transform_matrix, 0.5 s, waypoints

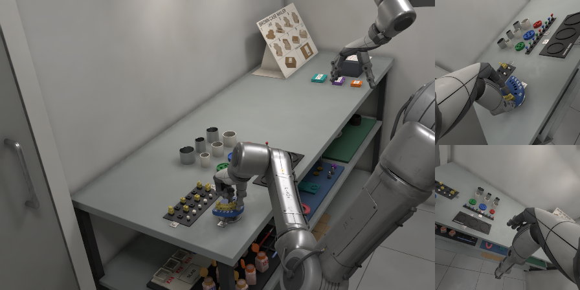R 515 -249 308, 0 0 -100, 100 0 0, 104, tips 9 -10 133, 25 112 135, 7 113 135, -11 113 131. L 622 176 61, 1 -1 -100, -98 22 -1, 8, tips 15 -32 135, 17 -69 136, 7 -44 76, -11 -44 69. Base. Camera -137 938 843, 64 -60 -48, -72 -69 -8
right matrix: 0.000 1.000 -0.002 0.515 1.000 0.000 0.000 -0.249 0.000 -0.002 -1.000 0.308; gripper: 0.104; thumb: 0.009 -0.010 0.133; index: 0.025 0.112 0.135; middle: 0.007 0.113 0.135; ring: -0.011 0.113 0.131
left matrix: -0.221 -0.975 0.011 0.622 -0.975 0.221 -0.008 0.176 0.006 -0.012 -1.000 0.061; gripper: 0.008; thumb: 0.015 -0.032 0.135; index: 0.017 -0.069 0.136; middle: 0.007 -0.044 0.076; ring: -0.011 -0.044 0.069
base: 0.000 0.000 0.000

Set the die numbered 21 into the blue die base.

right matrix: 0.000 1.000 -0.002 0.515 1.000 0.000 -0.001 -0.249 -0.001 -0.002 -1.000 0.308
left matrix: -0.130 -0.991 0.012 0.658 -0.992 0.130 -0.007 0.165 0.005 -0.012 -1.000 0.088; gripper: 0.007; thumb: 0.016 -0.034 0.135; index: 0.017 -0.068 0.136; middle: 0.007 -0.046 0.079; ring: -0.011 -0.044 0.070
